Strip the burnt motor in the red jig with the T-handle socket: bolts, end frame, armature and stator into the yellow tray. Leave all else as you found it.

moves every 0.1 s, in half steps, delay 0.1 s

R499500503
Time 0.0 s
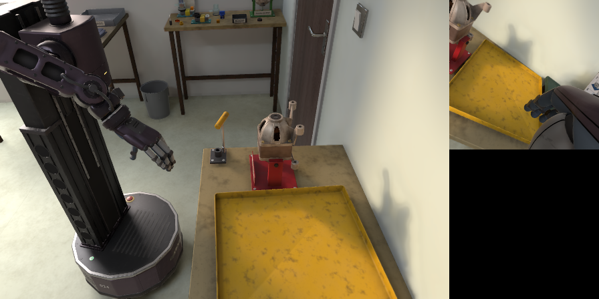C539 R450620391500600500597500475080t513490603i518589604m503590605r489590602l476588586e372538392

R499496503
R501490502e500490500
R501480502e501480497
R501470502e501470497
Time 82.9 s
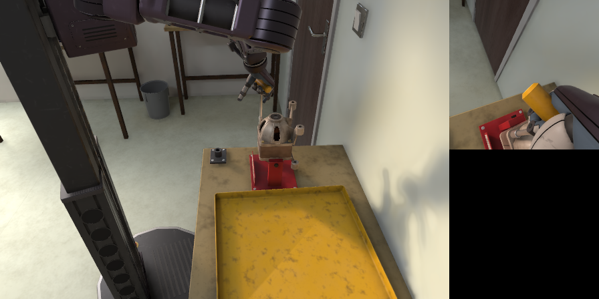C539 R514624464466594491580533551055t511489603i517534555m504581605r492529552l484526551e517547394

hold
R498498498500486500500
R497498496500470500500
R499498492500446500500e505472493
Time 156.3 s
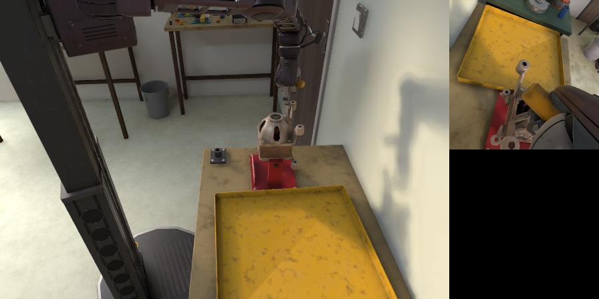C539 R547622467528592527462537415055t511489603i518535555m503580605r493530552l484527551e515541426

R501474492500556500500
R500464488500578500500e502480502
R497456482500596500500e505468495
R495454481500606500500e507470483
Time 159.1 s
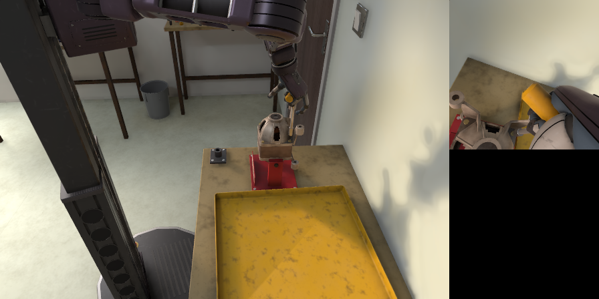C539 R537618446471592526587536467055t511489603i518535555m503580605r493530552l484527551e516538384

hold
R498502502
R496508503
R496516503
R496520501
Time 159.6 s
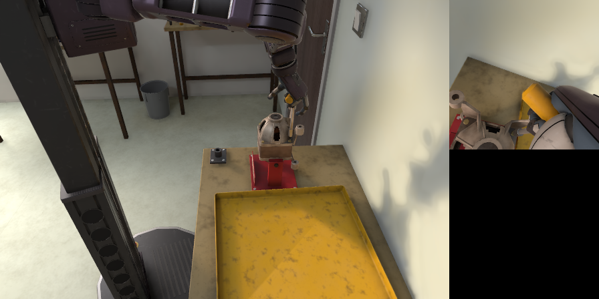C539 R537621446471592526587536467055t511489603i518535555m503580605r493530552l484527551e516539384

R498516500
R498510500
R498506502
R496504503
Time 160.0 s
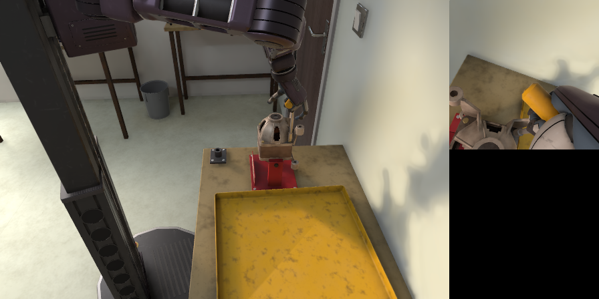C539 R537624446471592526587536467055t511489603i518535555m503580605r493530552l484527551e516541385

R496502501
R498502500
R498502500
R496502503
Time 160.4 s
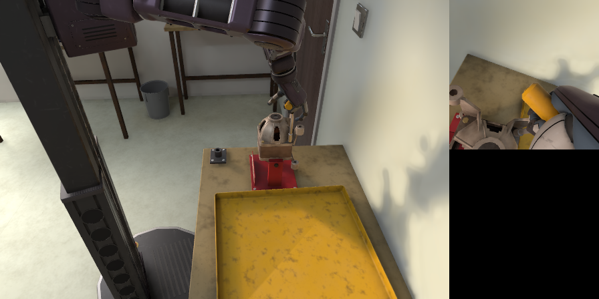C539 R537624446471592526587536467055t511489603i518535555m503580605r493530552l484527551e516541385

hold
hold
R498498500
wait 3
R496498501500498500500
R496500501500492500500
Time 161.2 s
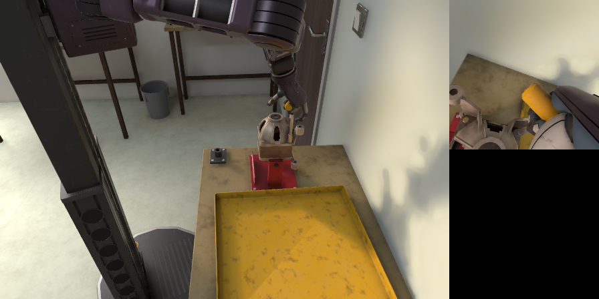C539 R537625446471592526587536468055t511489603i518535555m503580605r493530552l484527551e516542385

R496500499500484500500
R494500499500476500500
R491500497500468500500e501488496
R491500497500462498500i499500498r499503497
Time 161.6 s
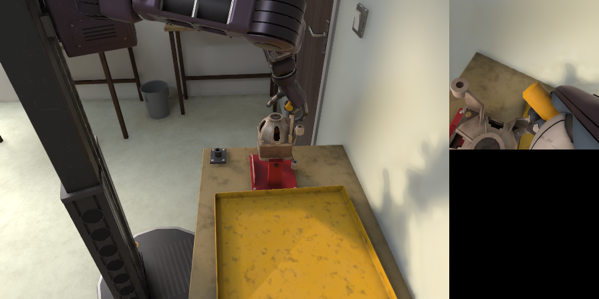C539 R536625446468592521591536481056t511489603i518535555m503580605r493529552l484526551e516540384

R493500495500460500500i498500497r498502496
R493500495500456500500i497501495r497502496
R493500493498452500500i497501494r496502496
R493500493498446500500i498501494
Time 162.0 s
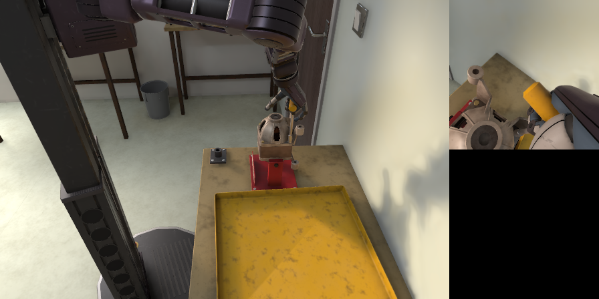C539 R535625444463592511593536508055t511489603i516534554m503580605r491529551l483527550e516539382

R492498491500438500500i500501495r499503497l501501499
R494498489500424500500i503501496r500503498
R495498485500412500500e496498489
R497498482500402500500i502503500r502504498e499500496
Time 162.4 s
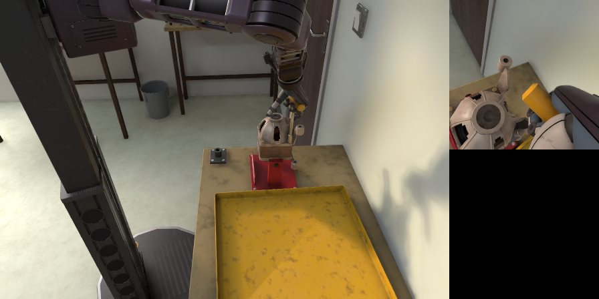C539 R534625441463592491576536554054t511489603i517533554m503580605r491529551l483527550e515537379

R501498484500400500500i501504501r502504498e500504502
R506498485498400500500i500505501r502504498e496526499
R508498486498398500500i500504499
R512500486500390500500i499503497
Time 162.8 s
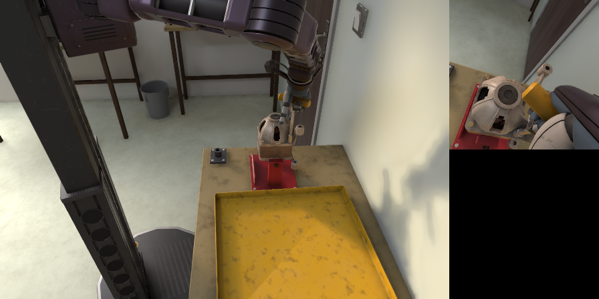C539 R536625436478592467520537591056t511490603i518536556m503580605r494530552l484527550e515541380

R514500489500384500500i499501495r498502497
R517498493500382500500
R518498499500382500500e511504555
R519498505500384498500e513496561
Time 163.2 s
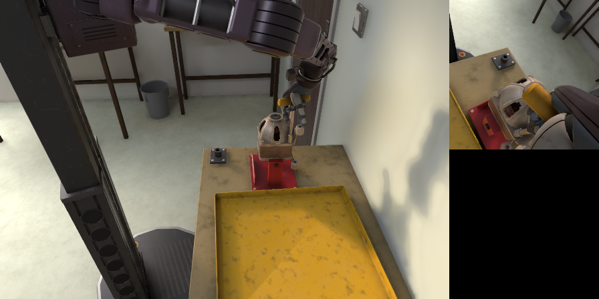C539 R541625434510592463444536574055t511489603i516534555m503580605r492529551l484527550e516545389

R517496507500384498500e510498557
R516496511500380500500e505494552
R515498514500382500500e507490552
R511498518500384500500e503486538
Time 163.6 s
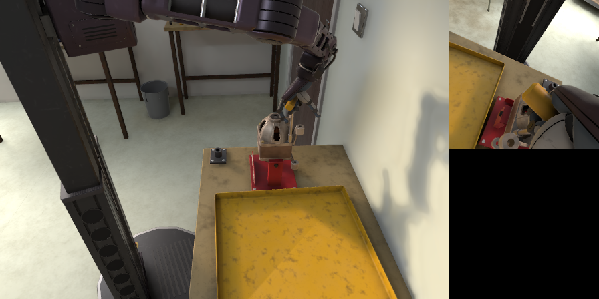C539 R546625437535592484407536505055t511489603i516534555m503580605r492529551l484527550e518544401

R508496521500384498500e502488526
R502496522500384498500e503486518
R498498523500388500500e501482508
R494498521500396500500e503484504
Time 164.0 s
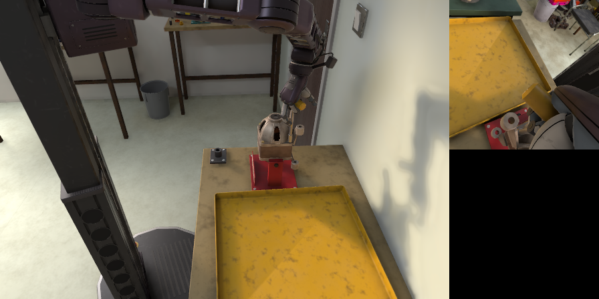C539 R547625442536592516435537434055t511489603i516534555m503580605r492529551l484527550e518541405

R493498517500414500500e501484496
R492498512500440500500
R493496507500466500500
R494492503500486500500
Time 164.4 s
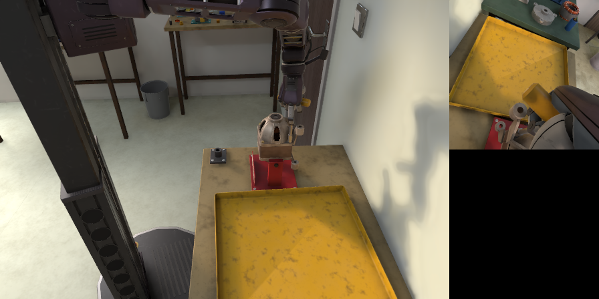C539 R546625445525592530473537411055t511489603i516534555m503580605r492529551l483527550e519538404

R496492501
R498492500
R498492502
hold
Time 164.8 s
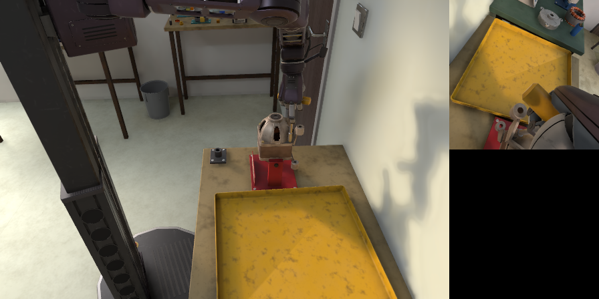C539 R546623445524592531474537411055t511489603i516534555m503580605r492529551l483527550e519537404

hold
R496498501
hold
R498498500500506500500
R500498498500520500500
R499498494500542500500
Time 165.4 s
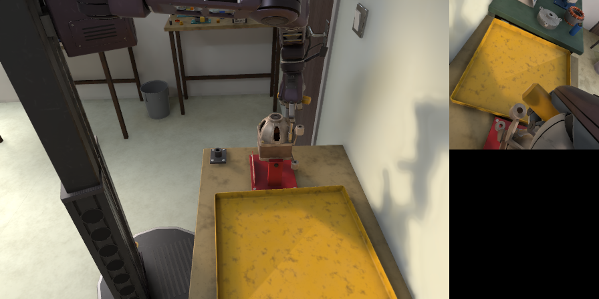C539 R546623445525592530471537412055t511489603i516534555m503580605r492529551l483527550e519538404

R500498490500568500500
R502498486500590500500e499510504
R499498482500606500500e502500510
R493498481500612500500e502500500
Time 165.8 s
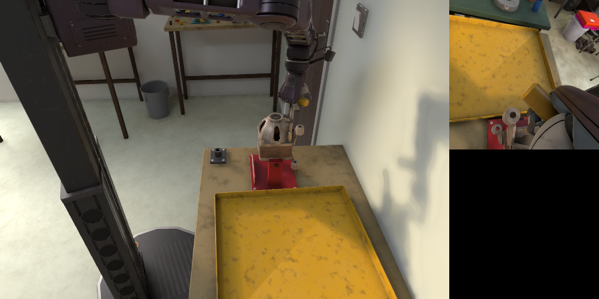C539 R547623442537592512429537440055t511489603i516534555m503580605r492529551l483527550e519539405

R491498481500614500500e499506482
R487498482500616500500e499506472
R483498487500616500500
R480498489500614500500
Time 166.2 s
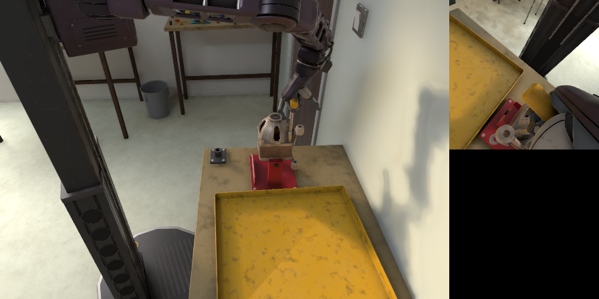C539 R545623437534592480408537514055t511489603i516534555m503580605r492529551l483527550e518540400

R476498492500614500500
R477498496502616500500
R478498502502614500500e493484448
R477498508500616500500e492474455
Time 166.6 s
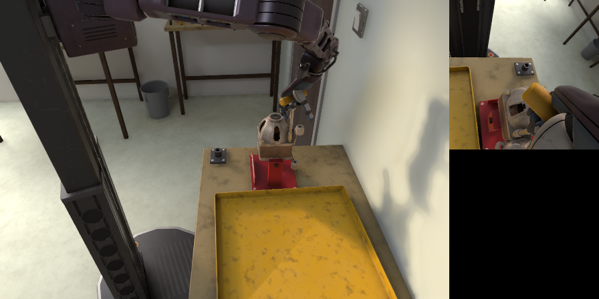C539 R540623435508592462450537579055t511489603i516534555m503580605r492529551l483527550e517539388

R478498512500616500500
R482498513502612500500
R486498515502604500500
R487498517502598500500e498478490
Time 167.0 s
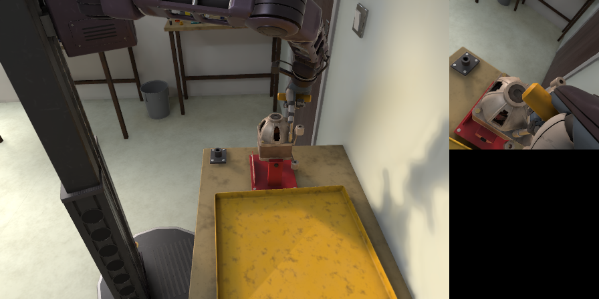C539 R536623437478592469525536590055t511489603i516534555m503580605r492529551l483527550e517533383

R489498518500596502500e495508483
R493498519500598502500e489536469
R499498518500602498500e490540477
R505498517500610498500
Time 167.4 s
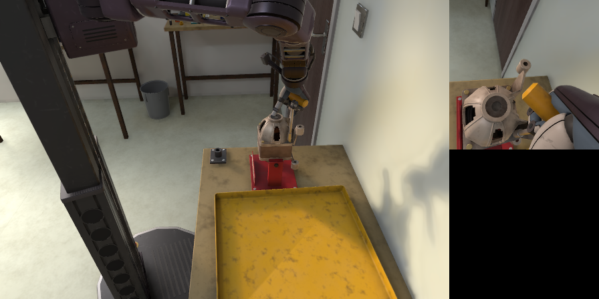C539 R534623441462592491577537552055t511489603i516534555m503580605r492529551l483527550e515537379

R507500519502616498500
R512500520502616498500
R513498516500612498500e506520534
R514498512500604498500e509506543
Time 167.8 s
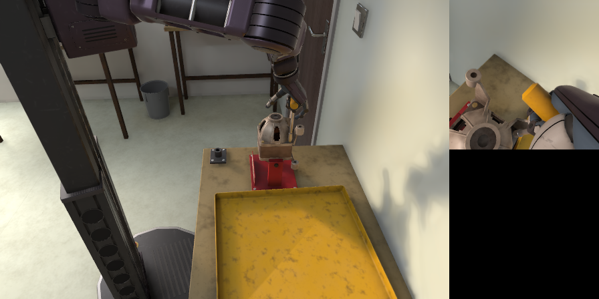C539 R536623446469592522591536478055t511489603i516534555m503580605r492529551l483527550e515543383

R512498508500584498500e508502537
R507498505500558500500
R502498502500534500500
hold
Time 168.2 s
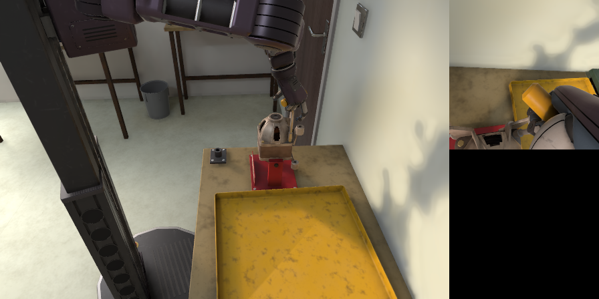C539 R540623447485592535566536434055t511489603i516534555m503580605r492529551l483527550e517544389

hold
hold
R498500502
hold
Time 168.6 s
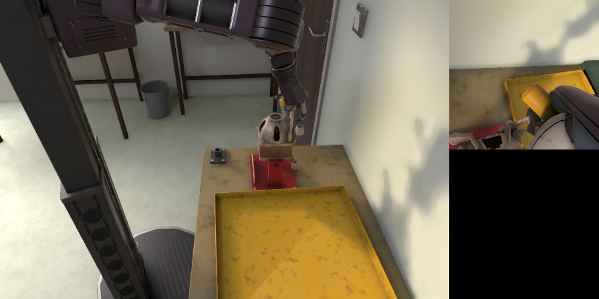C539 R540623447486592535564536432055t511489603i516534555m503580605r492529551l483527550e517544389

R498500500
R498502500
R498506500
R496506503
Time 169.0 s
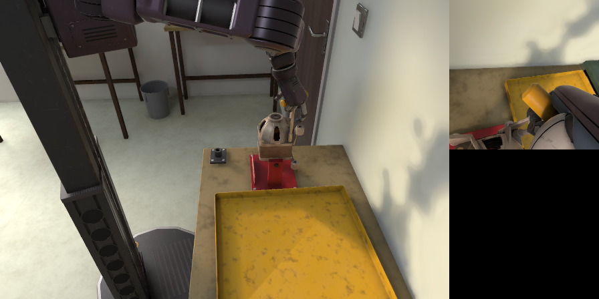C539 R540624447486592535564536432055t511489603i516534555m503580605r492529551l483527550e516545389

hold
hold
R498498500
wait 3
R494498501500486498500
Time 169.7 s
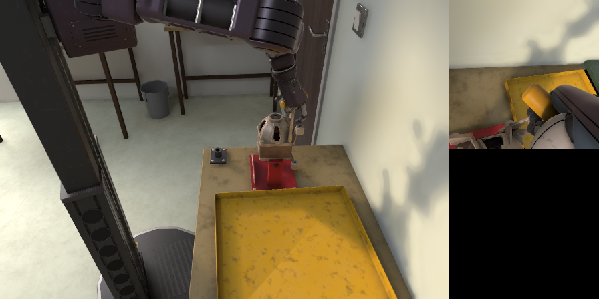C539 R540625447486592535565536432055t511489603i516534555m503580605r492529551l483527550e516545389

R492498499500468498500
R487498498500444500500
R483498495500420500500e497480472
R482498491500400500500
